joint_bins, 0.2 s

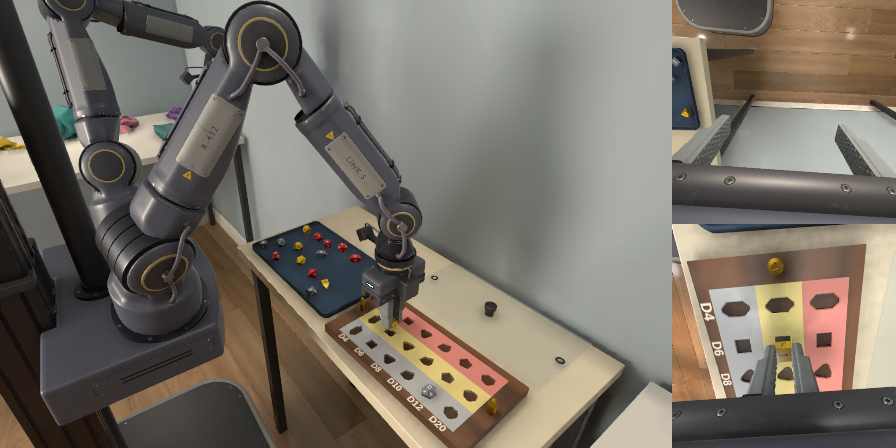R joints -11 36 -43 107 9 36 53, 416 -356 832, 0 0 -100, 100 10 0, 15. L joints -12 2 -20 103 -20 73 -3, 371 329 1039, 0 0 -100, 0 100 0, 110. Torso joints 486. Base. Camera 32 -793 1363, 46 74 -49, 84 -53 -2

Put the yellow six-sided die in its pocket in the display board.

134 134 132 128 132 122 126 0 128 128 128 128 128 128 128 255 128 128 128 128
